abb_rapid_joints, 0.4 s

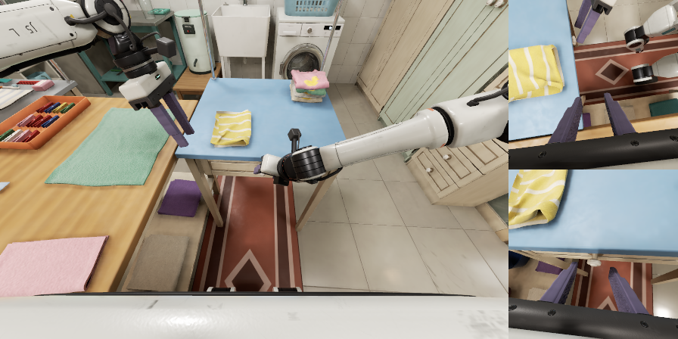R joints 97 27 -125 112 -139 46 120, 505 -42 747, 51 28 -81, -4 -94 -35, 63. L joints 104 42 -98 83 -66 87 -52, 508 191 916, -8 -24 -97, -100 5 7, 44. Torso joints 270. Base. Head 0 52. Camera 145 0 1231, 61 0 -79, 0 -100 0
T_ROB_R: MoveAbsJ [96.9,26.7,-124.7,112.1,-139.0,45.8,120.3], vmax, fine, tool0;
T_ROB_R: g_MoveTo 62.8;
T_ROB_L: MoveAbsJ [103.9,41.8,-98.2,82.7,-66.1,86.9,-52.1], vmax, fine, tool0;
T_ROB_L: g_MoveTo 44.3;
Set_torso [269.6];
Set_base [0.0,0.0,0.0];
Set_head [0.1,52.1];

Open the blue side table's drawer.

T_ROB_R: MoveAbsJ [93.9,24.8,-124.4,107.4,-139.9,44.2,119.5], vmax, fine, tool0;
T_ROB_R: g_MoveTo 49.5;
